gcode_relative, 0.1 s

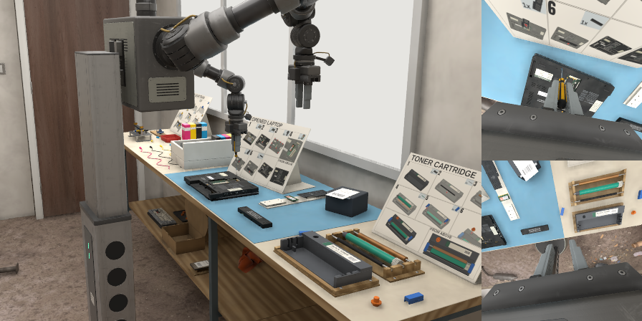R 450 -290 1242, 0 0 -100, -1 -100 0, 30. L 565 366 959, 0 0 -100, 11 -99 0, 14. Base. Camera -498 -1609 1457, 47 85 -24, 88 -48 0

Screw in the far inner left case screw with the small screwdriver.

T2 G91 G1 X0.0 Y0.0 Z0.0 A0.0 B0.0 C12.2 S0.0
